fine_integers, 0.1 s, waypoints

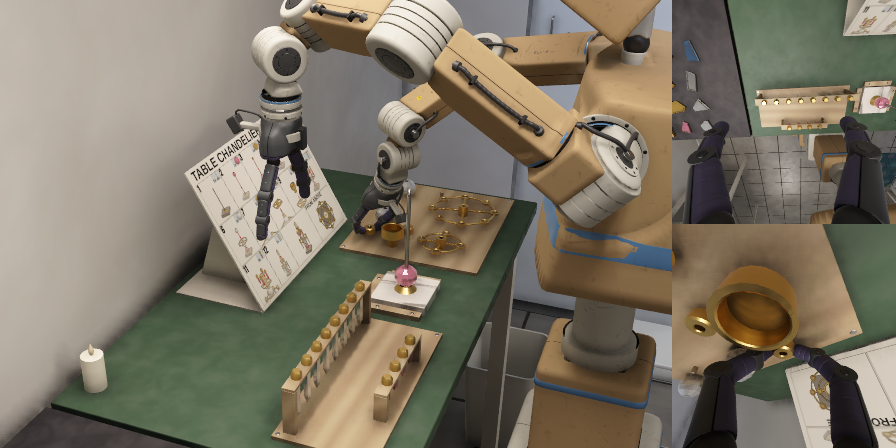R 532 -293 17, 35 -29 -89, 63 77 0, 19, tips 0 -19 144, 0 17 144. L 461 278 334, 0 0 -100, 0 -100 0, 126, tips 0 75 146, 0 -74 147. Base. Camera -74 1383 934, 34 -82 -45, -93 -38 0
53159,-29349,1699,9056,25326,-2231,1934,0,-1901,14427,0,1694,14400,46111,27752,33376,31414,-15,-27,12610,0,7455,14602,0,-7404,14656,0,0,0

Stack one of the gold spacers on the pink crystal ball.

53184,-29282,2759,8959,25332,-2134,463,0,-769,14074,0,68,13854,46081,27734,33386,31412,-10,-9,12610,0,7455,14602,0,-7403,14656,39,56,-1
